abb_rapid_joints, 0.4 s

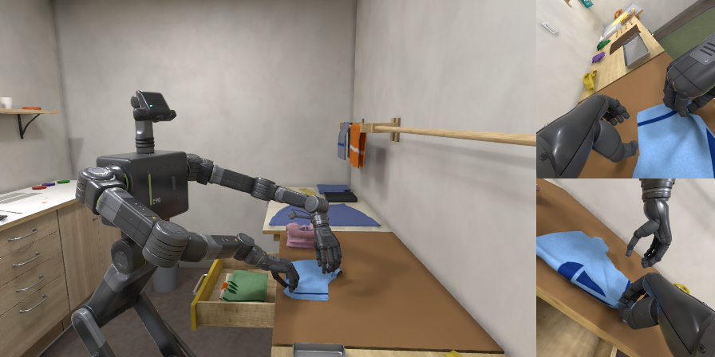R joints 70 10 -105 86 10 -52 87, 516 102 824, 27 13 -95, 86 42 30, 0, tips 17 44 121, 21 58 125, 4 58 125, -13 53 122, -28 55 110. L joints 68 33 -69 62 92 -54 -36, 617 171 887, 3 -4 -100, -58 81 -5, 44, tips 15 -18 124, 21 -77 125, 4 -76 125, -12 -78 122, -27 -79 109. Torso joints 321. Base. Camera 898 -860 1390, -42 89 -18, 90 43 -1
T_ROB_R: MoveAbsJ [70.5,10.2,-104.5,86.1,10.3,-52.0,86.8], vmax, fine, tool0;
T_ROB_R: g_MoveTo 0.0;
T_ROB_R: Set_thumb [17.0,44.4,121.5];
T_ROB_R: Set_index [21.5,58.2,125.5];
T_ROB_R: Set_middle [4.0,58.2,124.8];
T_ROB_R: Set_ring [-12.6,53.2,121.5];
T_ROB_R: Set_little [-27.7,55.2,109.6];
T_ROB_L: MoveAbsJ [68.0,33.0,-68.6,62.0,91.6,-53.7,-36.5], vmax, fine, tool0;
T_ROB_L: g_MoveTo 44.0;
T_ROB_L: Set_thumb [14.8,-17.6,124.0];
T_ROB_L: Set_index [20.9,-76.7,125.4];
T_ROB_L: Set_middle [3.5,-76.5,125.2];
T_ROB_L: Set_ring [-12.3,-77.6,121.8];
T_ROB_L: Set_little [-27.2,-79.2,109.1];
Set_torso [321.5];
Set_base [0.0,0.0,0.0];

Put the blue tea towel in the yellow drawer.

T_ROB_R: MoveAbsJ [71.1,8.1,-105.3,84.5,10.7,-50.8,86.5], vmax, fine, tool0;
T_ROB_R: Set_thumb [17.2,54.7,117.2];
T_ROB_R: Set_index [20.7,48.0,122.0];
T_ROB_R: Set_middle [4.3,53.7,122.8];
T_ROB_R: Set_ring [-12.6,53.1,121.6];
T_ROB_R: Set_little [-27.6,56.0,109.6];
T_ROB_L: g_MoveTo 44.2;
T_ROB_L: Set_thumb [14.6,-17.4,124.0];
T_ROB_L: Set_index [20.8,-76.0,125.4];
T_ROB_L: Set_middle [3.6,-76.0,125.2];
T_ROB_L: Set_ring [-12.3,-77.1,121.5];
T_ROB_L: Set_little [-27.5,-78.8,109.1];
Set_base [-1.4,0.1,-1.4];
